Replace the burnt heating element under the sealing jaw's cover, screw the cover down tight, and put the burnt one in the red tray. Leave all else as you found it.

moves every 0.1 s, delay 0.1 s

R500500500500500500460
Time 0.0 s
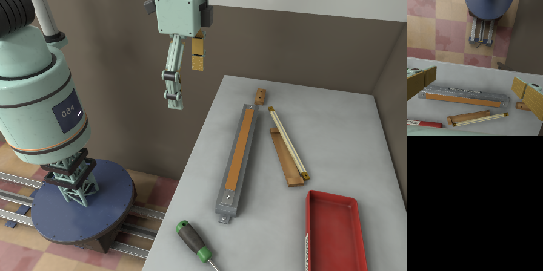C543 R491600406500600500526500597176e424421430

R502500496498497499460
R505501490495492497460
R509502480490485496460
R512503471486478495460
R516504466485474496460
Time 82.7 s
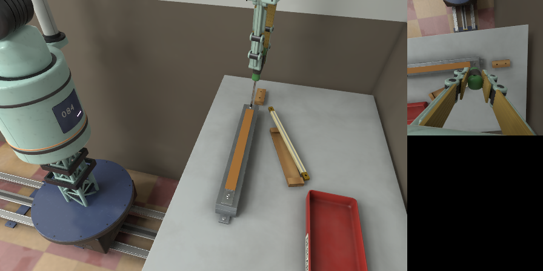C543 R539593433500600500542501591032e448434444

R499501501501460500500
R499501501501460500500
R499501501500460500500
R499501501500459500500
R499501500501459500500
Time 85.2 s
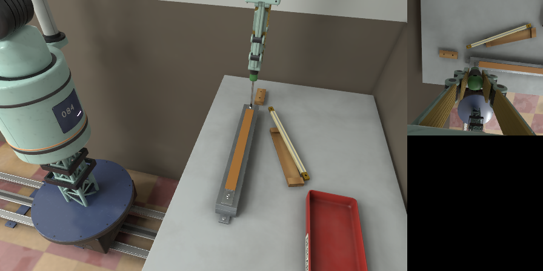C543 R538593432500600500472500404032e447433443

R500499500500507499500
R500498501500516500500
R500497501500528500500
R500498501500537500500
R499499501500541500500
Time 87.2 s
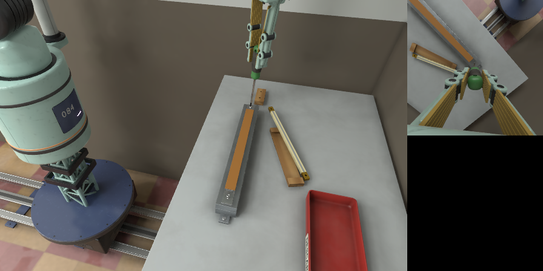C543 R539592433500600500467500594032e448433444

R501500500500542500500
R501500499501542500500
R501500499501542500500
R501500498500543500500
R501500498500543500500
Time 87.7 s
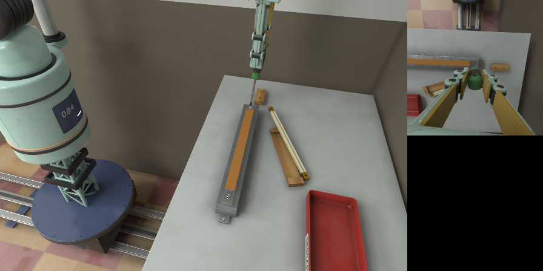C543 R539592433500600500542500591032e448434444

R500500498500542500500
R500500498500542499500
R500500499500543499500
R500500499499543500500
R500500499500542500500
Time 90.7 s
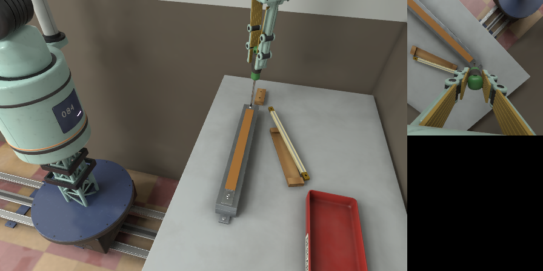C543 R539593433500600499457501590032e447433445

R498501500501459501500
R498501500501460500500
R498501500500460500500
R499501499500460501500
R499501499500460501500
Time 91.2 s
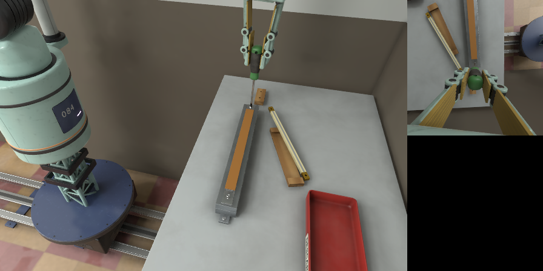C543 R538593433501600500408501538032e447433445

R499501498500460501500
R499501499500460500500
R499501498500460501500
R500501498499460501500
R500501498499460500500
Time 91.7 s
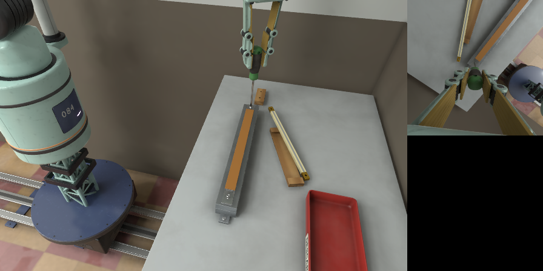C543 R538593433500600501408500460032e447433444

R500501498499460500500
R501501498500459500500
R501501499500461500500
R501501499499468500500
R501501500499476499500
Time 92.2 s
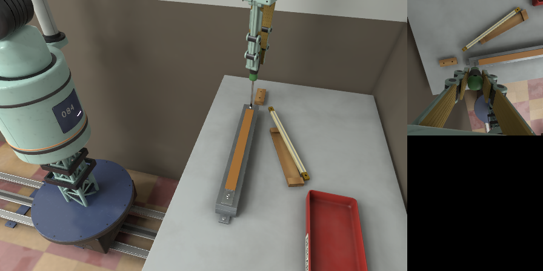C543 R538593432500600501456500410032e447433443

R501501499500487500500
R501501499500496500500
hold
hold
R500499500499507499500
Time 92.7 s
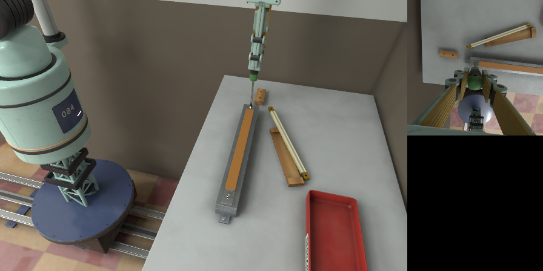C543 R538593432499600500472500404032e448433443

R500498500500515499500
R500498501500527500500
R500498502500537500500
R499499502500542500500
R499499501500543500500
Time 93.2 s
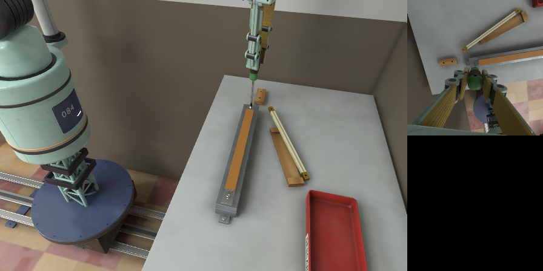C543 R538592432500600500440500420032e447433444

R500500501500543500500
R500500502500542500500
R501500502500542500500
R501499501500542500500
R501499501500543500500
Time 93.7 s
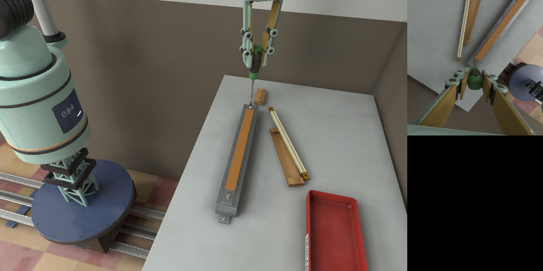C543 R538592433500600500401500484032e447433444

R501500501500543500500
R501500501500543500500
R501500501500543500500
R501499501500542500500
R502500501500542500500
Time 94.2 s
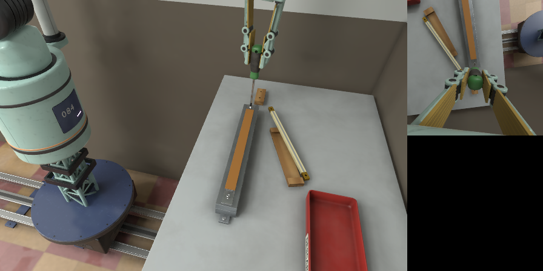C543 R538592433500600500419500558032e447433445

R502500500501542500500
R502500499501543500500
R501500499500543500500
R501501500500542500500
R501500500500542500500
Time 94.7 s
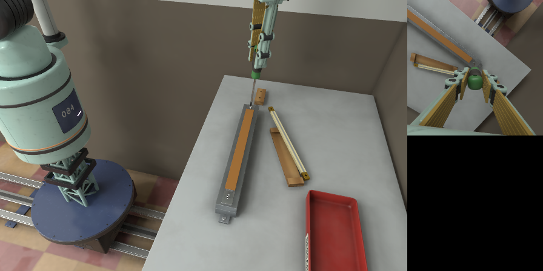C543 R539592433500600500482500598032e448433444

R501500499500543500500
R501500499501543500500
R501500499500543500500
R500500499500542500500
R500500498500542500500
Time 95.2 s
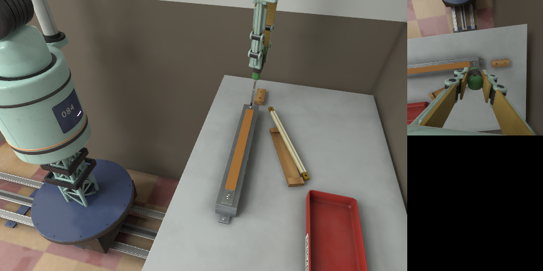C543 R540592433500600500556500583032e448434444

R500500498500543500500
R500500498501543500500
R500500499500542500500
R499500499500542500500
R499500499500542500500
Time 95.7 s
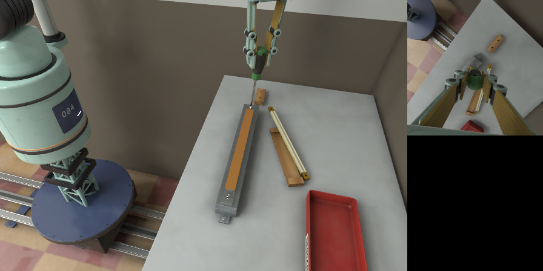C543 R540592432500600500598500520032e448434444

R499500499500541500500
R499500499500534500500
R500500500500524500500
R500501500500509500500
R500503500500494500500
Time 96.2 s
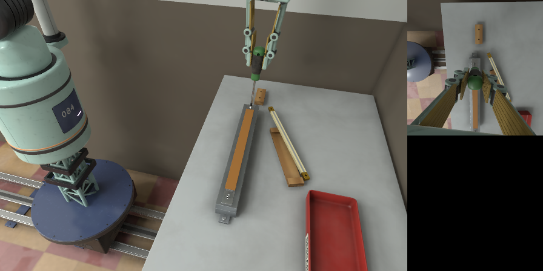C543 R539592432500600500590500457032e448434443

R501503501500478499500
R501502501500466499500
R501501501500460500500
R501501501500459500500
R501501501501459500500
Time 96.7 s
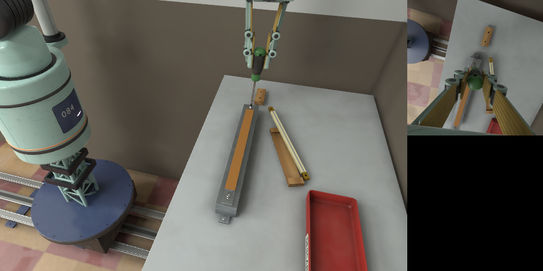C543 R539593432500600500600500496032e448434444

R500501501501460500500
R500501501500460500500
R500501502500460499500
R500501502500459500500
R500501501501459500500
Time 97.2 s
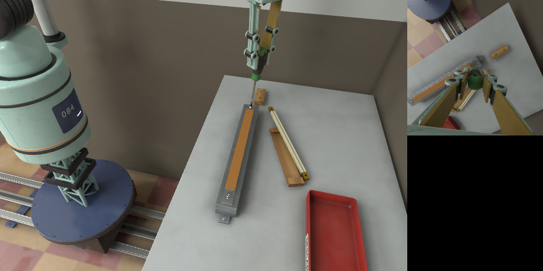C543 R539592433500600499577500564032e448434444

R500501501501460500500
R499501501501460499500
R499501502500460500500
R499501502500460500500
R499501501501460500500
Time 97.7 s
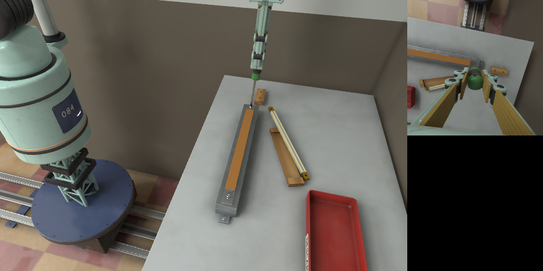C543 R539592433500600499514501599032e448434445

R499501500501459500500
R499501500501460500500
R499501501501460500500
R498501500501460500500
R498501500501460500500
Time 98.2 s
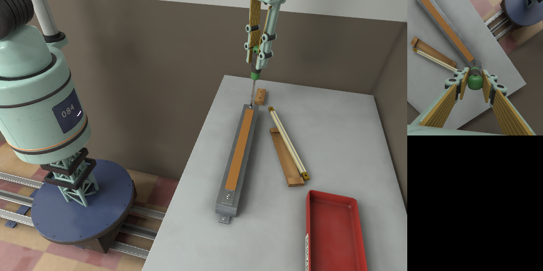C543 R539592433500600499444501583032e448433445

R498501500501460500500
R499501500501460501500
R499501499500460501500
R499501499500460501500
R498501499500460500500
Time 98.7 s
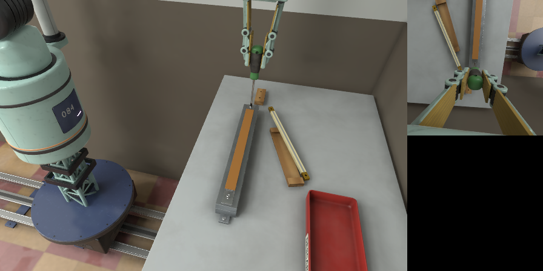C543 R538592433500600500403500525032e447433444

R499501498500460501500
R499501498500460501500
R500501498500460501500
R500501499500459500500
R500501499499459500500
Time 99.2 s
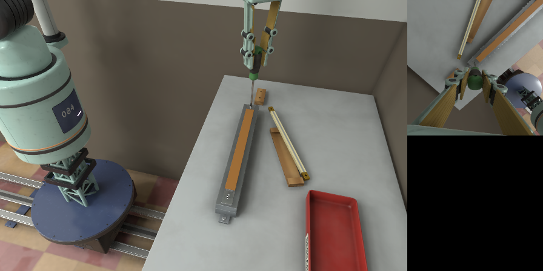C543 R538592432500600501411501454032e447433444

R501501499499460500500
R501501498500461500500
R501501498500468500500
R501501499500477500500
R500501500499487499500
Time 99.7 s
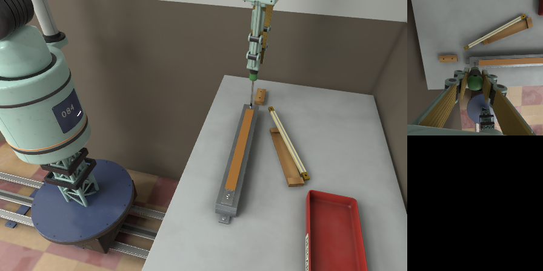C543 R538592432499600501461501408032e447433443

hold
hold
hold
R501499500500508500500
R500498500500516500500
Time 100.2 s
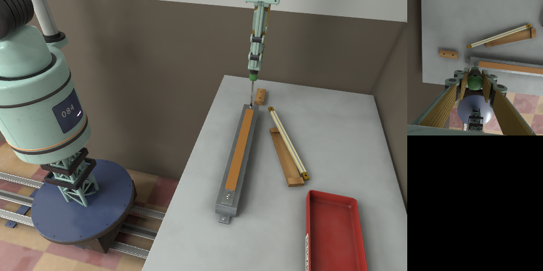C543 R538592432500600500473500404032e447433443

R500497501500527500500
R500498501500537500500
R500499502500542500500
R500500502500542500500
R500500502500542500500
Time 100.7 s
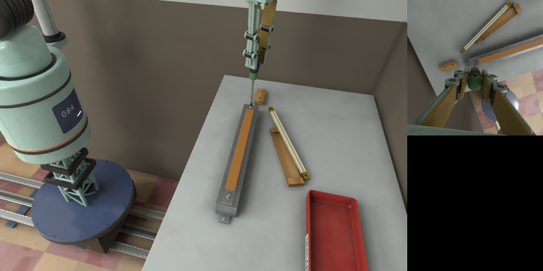C543 R538592432500600500428500430032e447433444

R500500501500543500500
R500499501500543500500
R500499501500542500500
R501500502500542500500
R502500501500543500500
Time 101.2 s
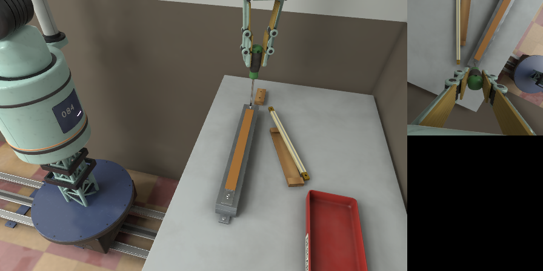C543 R538592433500600500400500500032e446432444

R502500501500543500500
R501499501500543500500
R501500501500542500500
R501500500500542500500
R502500500500543500500
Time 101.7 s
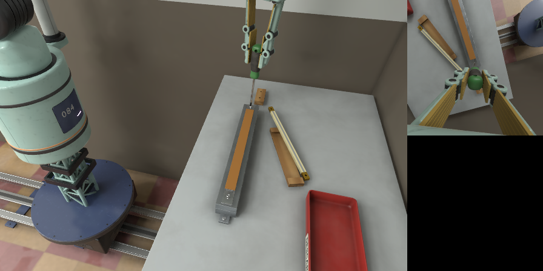C543 R538592434500600500428500570032e447433445

R502500500501543500500
R502500500500542500500
R501500499500542500500
R501500499500542500500
R501500499500543500500
